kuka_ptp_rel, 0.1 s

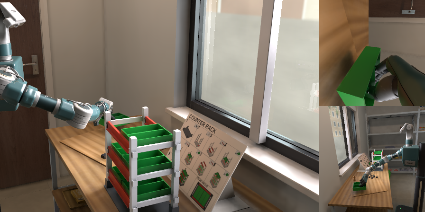R joints 63 -2 -87 66 83 -24 -85, 549 322 82, 63 43 -64, -56 83 1, 0, tips 15 38 124, 23 53 126, 7 52 125, -10 41 57, -21 41 53. Torso joints 685. Base. Camera 393 -1628 776, 21 93 -30, 98 -21 2

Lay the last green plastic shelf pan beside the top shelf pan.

PTP_REL {A1 1.73, A2 4.21, A3 -0.07, A4 5.27, A5 -1.12, A6 -0.68, A7 3.26}
SET_ring({ring_x -0.9, ring_y 0.8, ring_z -0.4})
SET_little({little_x -0.3, little_y 0.9, little_z -1.8})
SET_torso({t1 -0.9})
